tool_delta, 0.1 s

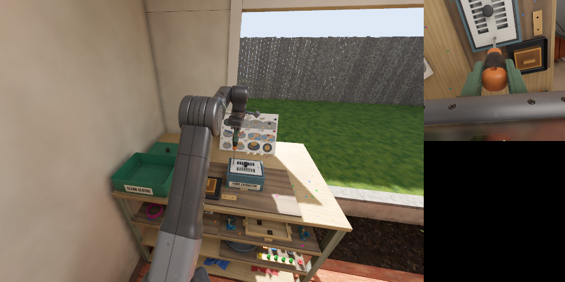R 127 425 735, 0 100 1, -30 0 -95, 31. Camera 1577, 0 52 86, 100 0 0

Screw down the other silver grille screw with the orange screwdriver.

R500497500500500441490
